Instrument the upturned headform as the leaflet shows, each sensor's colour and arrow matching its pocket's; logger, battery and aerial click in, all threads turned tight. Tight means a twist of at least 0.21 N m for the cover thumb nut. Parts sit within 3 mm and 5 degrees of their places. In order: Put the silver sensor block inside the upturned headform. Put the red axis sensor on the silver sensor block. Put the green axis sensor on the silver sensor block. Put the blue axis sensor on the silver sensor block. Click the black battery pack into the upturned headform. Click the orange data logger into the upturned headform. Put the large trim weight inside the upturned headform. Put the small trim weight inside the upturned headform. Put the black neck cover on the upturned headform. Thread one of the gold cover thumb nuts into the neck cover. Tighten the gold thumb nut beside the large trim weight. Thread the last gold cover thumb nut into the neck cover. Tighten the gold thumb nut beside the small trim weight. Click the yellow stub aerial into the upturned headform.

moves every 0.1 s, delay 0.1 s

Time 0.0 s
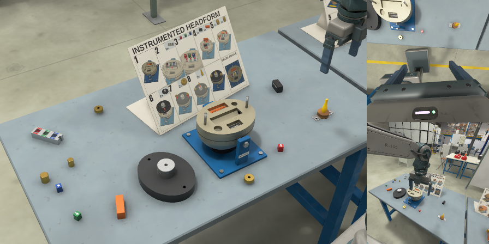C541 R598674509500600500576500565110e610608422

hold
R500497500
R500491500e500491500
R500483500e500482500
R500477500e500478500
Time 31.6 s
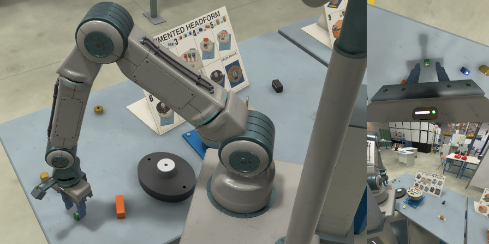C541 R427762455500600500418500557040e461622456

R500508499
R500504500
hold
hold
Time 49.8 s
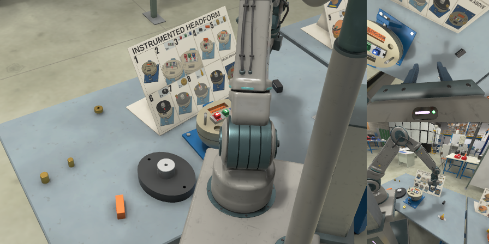C541 R563721567500600500542501591048e540605500

R530538545501533500500
R530538544501534500500
R530537544501534499500
R528536542501532499500
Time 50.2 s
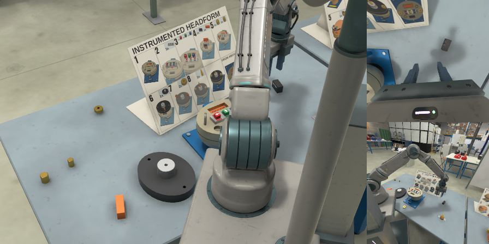C541 R576737587500600499581501559048e544625519

R523535535501526500500
R518533526501520500500
R510526515501511500500
R504519506501504500500
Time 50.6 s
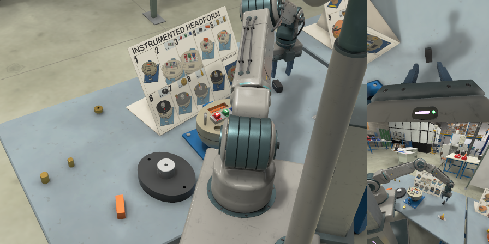C541 R585752600500600499596501527048e549649531

R501511502501501499500
R500506500
R500502500500500500500
hold
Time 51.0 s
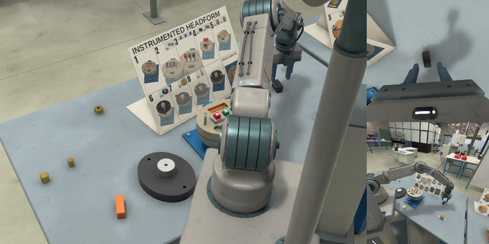C541 R585756601500600500597500525048e550654532

hold
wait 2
R499503501500499500500
R498507503500497500500
R497513503500497500500
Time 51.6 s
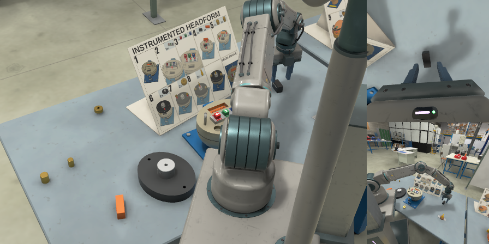C541 R585756601500600500597500526048e551655532

R497516503500497500500
R498514501
R500509500
R500504500
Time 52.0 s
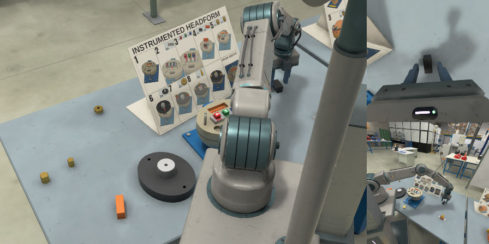C541 R584762602500600500596500530048e551660534

hold
hold
hold
R500499500500500500460
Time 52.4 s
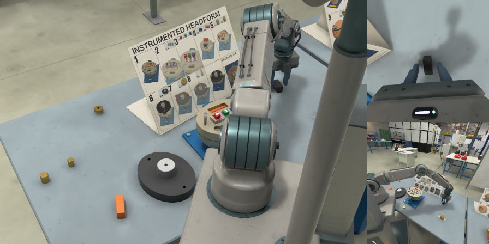C541 R584763602500600500596500529048e551660534

R500499500500500500460
R500500500500500500467
R500500500
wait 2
R500497500
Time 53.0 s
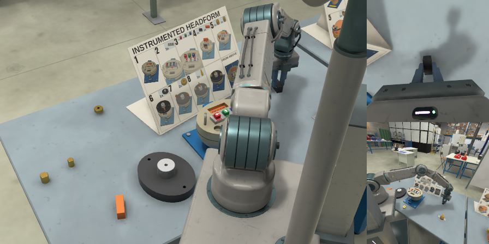C541 R584763602500600500596500529021e551660534

R500492500
R500483499
R500475499
R500471500
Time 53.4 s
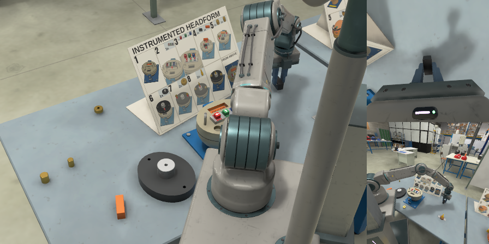C541 R584758602500600500596500529021e551658533

R500473500
R500481500
R500490500
R500496500
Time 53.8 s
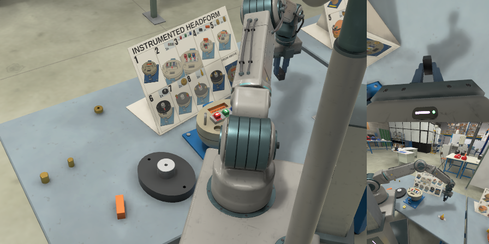C541 R584749602500600500596500530021e550651531

hold
hold
hold
B496500499
B484500494
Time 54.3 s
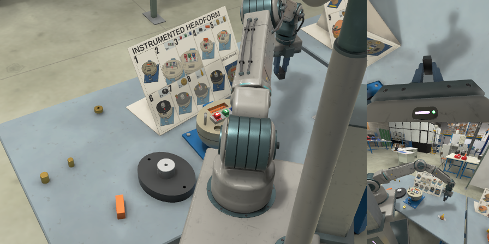C541 R584748602500600500596500530021e550650531

B467500488
B454501483
B450501481
B453501482
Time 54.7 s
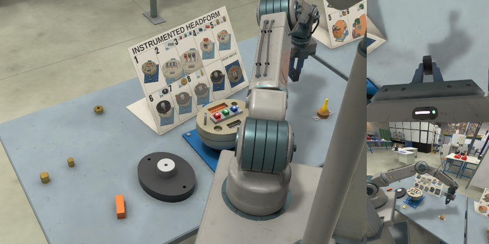C541 R600748598500600500596500527021e564650528

B463501488
B478500493
hold
hold
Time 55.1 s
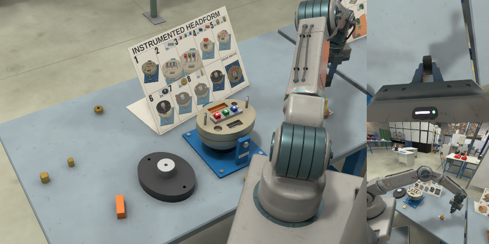C541 R624748592499600500597501523021e584650523

hold
hold
hold
hold
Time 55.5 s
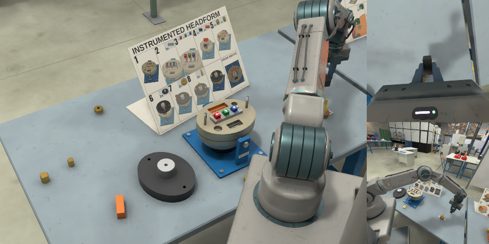C541 R622748592500600500597500523021e583650523

hold
hold
R500497500
R499493499
R497488494500497500500
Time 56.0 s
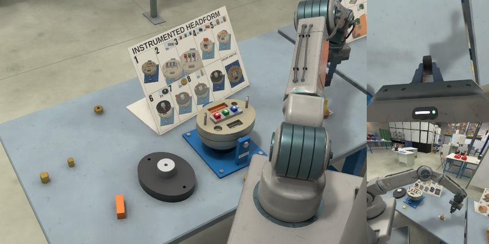C541 R622747592500600500597500523021e583650523

R493485487500493500500
R484485475500487500500
R476487463500480500500
R470488455499475500500
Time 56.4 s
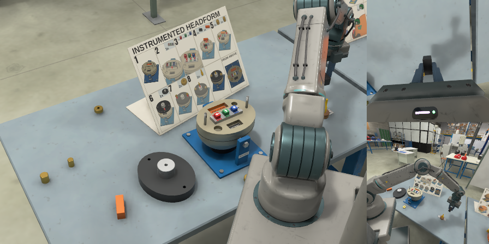C541 R617742584500600500593500537021e581640520

R466489452499473500500
R464489453499472500500
R462489454499472500500
R460489455499472501500
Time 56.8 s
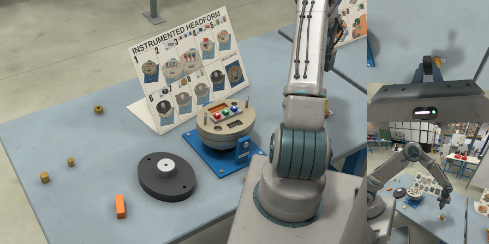C541 R603737564500600500571499571021e574620508

R458489457499472501500
R456489459499472500500
R455489461500472500500
R453489463500471500500
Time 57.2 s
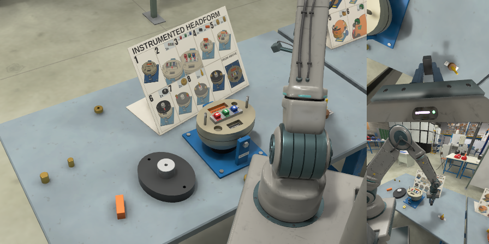C541 R584732546500600500535500594021e569606495

R452489465499472500500
R451490467499472500500
R450491469499472501500
R449494471499472501500
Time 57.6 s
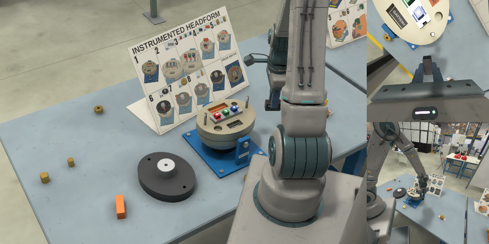C541 R564728531501600500493500600021e562597482

R450497473500473500500
R454499478500477500500
R461500482500481501500
R473501488499487501500
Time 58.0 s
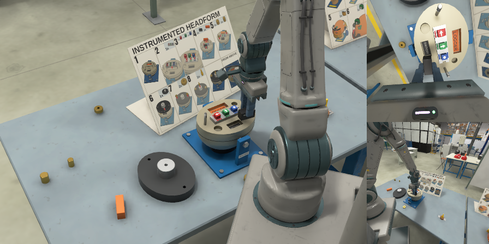C541 R543726520500600500457500590021e556593475

R484502493499492500500
R492502497500496500500
R497502499
hold
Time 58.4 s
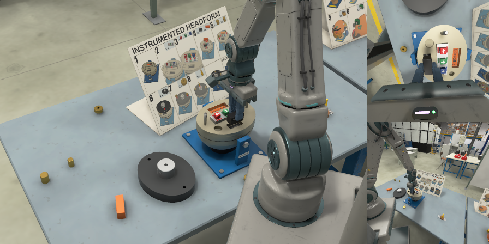C541 R537727517500600500447500585021e553593474

hold
hold
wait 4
R500504500497500505500
R501508499494500509500
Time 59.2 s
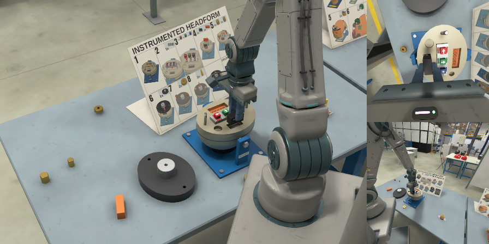C541 R537728517499600500447500585021e553593474

R501508500496500507500
R500506500
R500503500500500501500
R502502501500500500500
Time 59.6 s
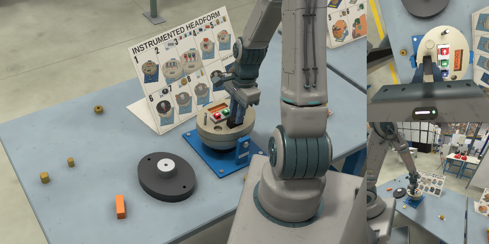C541 R537731517491599495447500585021e558596480

R502502501501500497500
R499503500504500494500
R499504500504500493500
R499506500503500495500
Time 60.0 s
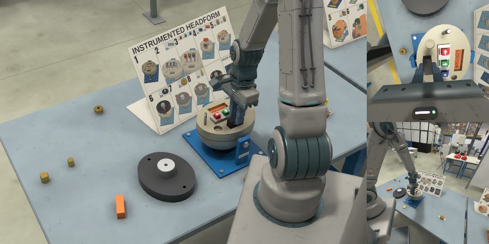C541 R537731517497600498447500585021e553595479

R499508500502500497500
R500509500
R500508500
hold
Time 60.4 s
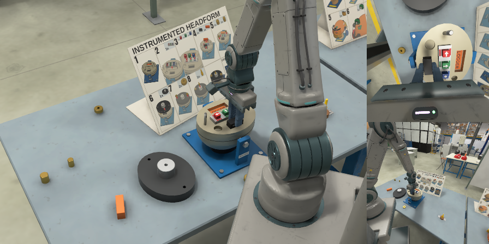C541 R537733517500600500447500585021e551596479

hold
R500505500
R500506500
R500508500
R500510500
hold
R500511500
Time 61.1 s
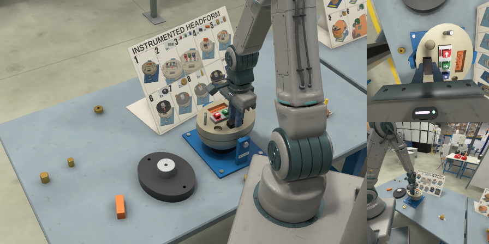C541 R537733517500600501447499585021e551596480

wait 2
R500510500
R500508500
R500505500
R500501500
R500499500
R500498500
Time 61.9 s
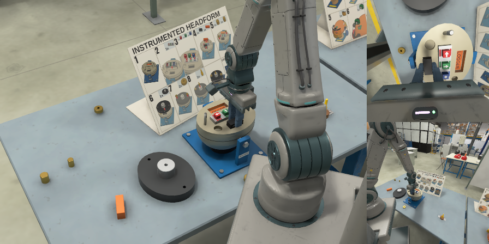C541 R537733517500600500447500585021e551596479

hold
hold
R500498500500500500510
R500498500500500500507
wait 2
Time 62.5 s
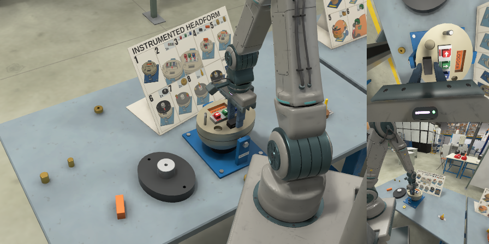C541 R537733517500600500447500585029e551596479

hold
R500500500
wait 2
R500497500
R499493499
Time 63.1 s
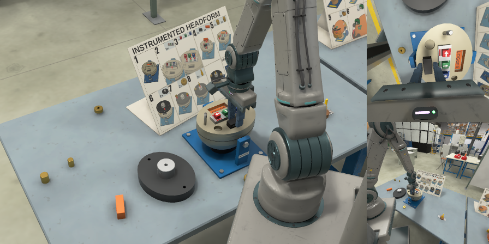C541 R537733517500600500447500585028e551596479

R495486497500498500500
R489480493500495500500
R478477485500491500500
R467479477500486500520
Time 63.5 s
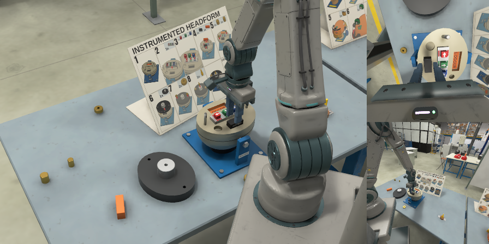C541 R535727516500600500444500583028e552593473

R457489471500482500500
R453500468499481500500
R452512468499481500500
R453521468500480500500
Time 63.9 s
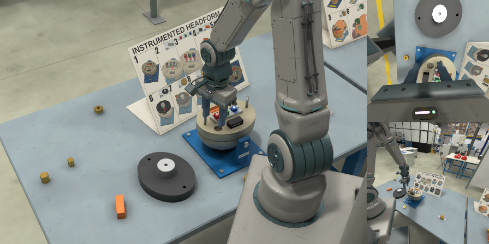C541 R518722504500600500426500567048e548590465

R453526468500480501500
R453527469500481501500
R453526469500481500500
R453526468500481500500
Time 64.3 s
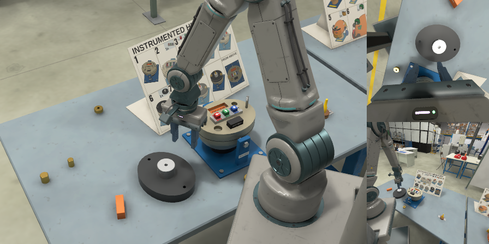C541 R497732490500600500410500543048e533596469

R453526468500481501500
R454526469500481501500
R454526469500481500500
R455525470500481500500
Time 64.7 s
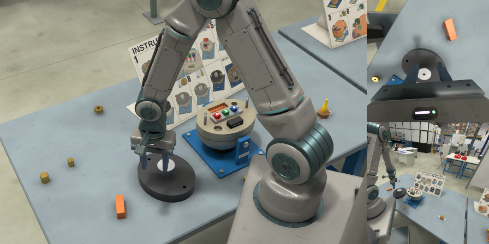C541 R477743476500600500401500516048e514605469

R460522473500483500500e465523489
R467518477500486501500e472520489
R476513484500490501500e481515492
R485509490500494501500
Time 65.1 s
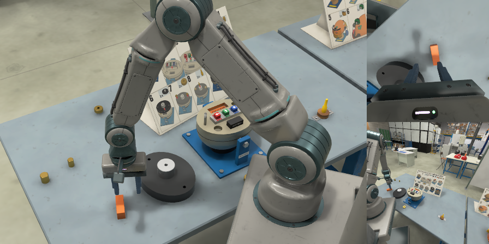C541 R460753464501600500400501490048e499615465

R493505496
R498502499500499500500
hold
R500500500
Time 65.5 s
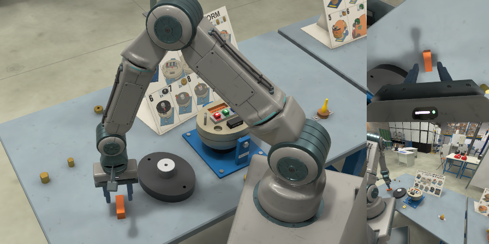C541 R456756462500600500401500484048e495618464

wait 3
R500504500
R500508500500499500500
R500513500
R500516500500499500500
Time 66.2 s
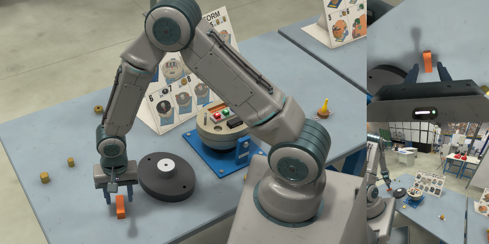C541 R456758462500600500401500484048e494619464

R500514499
R500509500
hold
R500501500
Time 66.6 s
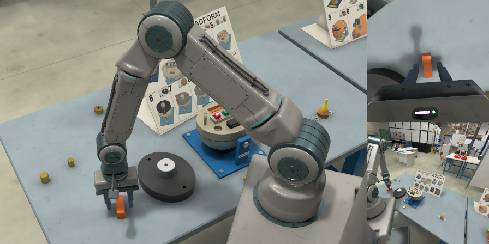C541 R456763462500600500401500483048e491623464

hold
hold
R500500500500500500460
R500500500500500500460
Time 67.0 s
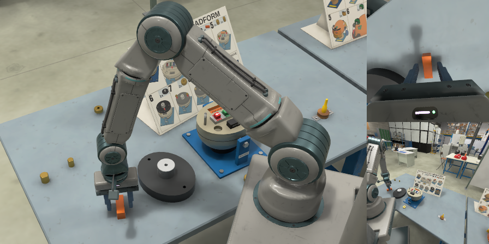C541 R456763462500600500401500483047e490624464

R500500500500500500467
hold
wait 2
R500496500
R501492501
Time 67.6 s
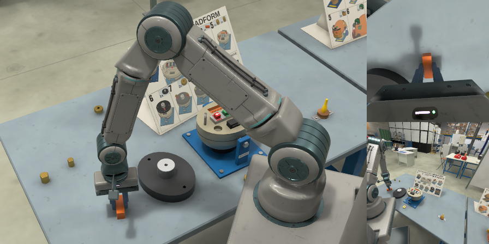C541 R456763462500600500401500483021e490624464

R503486507500502500500
R507481515500505500500
R514476529500510500500
R520475541499515500500
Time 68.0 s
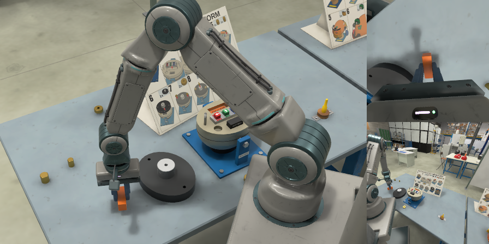C541 R458757466500600500401500488021e495619466

R525474548499518500500
R529474550500519500500
R532473550500519500500
R535473548500520500500
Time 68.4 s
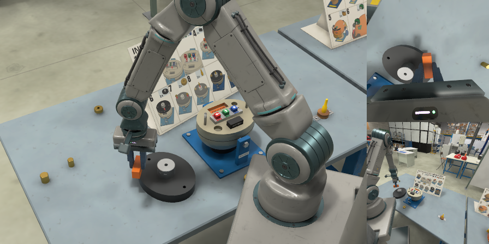C541 R469745487500600500401500515021e510611475

R537474547500520500500
R538474545500520500500
R540473543500520499500
R543473541500520499500
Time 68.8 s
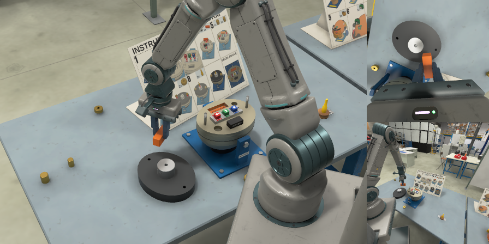C541 R487732509500600500412500547021e530602480

R545474539500520500500
R546477537500519500500
R548485534500519500500
R549495532500519499500
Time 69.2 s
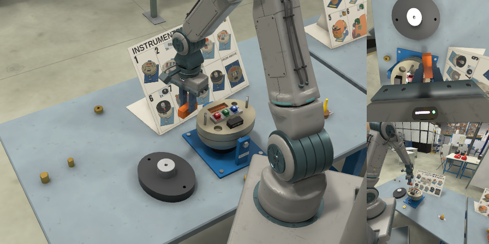C541 R504723524500600500426500568021e540598480

R545505527500517499500
R539512522500514500500
R527512515501510500500
R516510508501506500500
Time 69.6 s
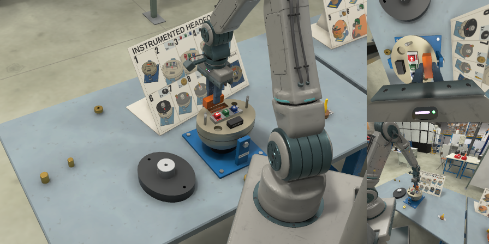C541 R523726535500600499445500583021e547599484

R506506502
R502503501
R500501500
hold
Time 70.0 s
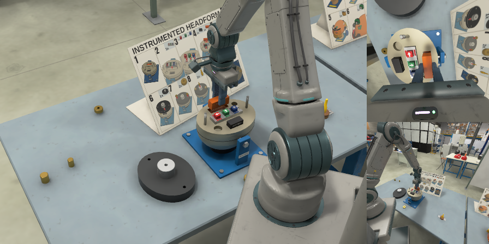C541 R525728536500600500447500585021e548600486

hold
hold
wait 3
R500502500498500503500
R500504500496500506500
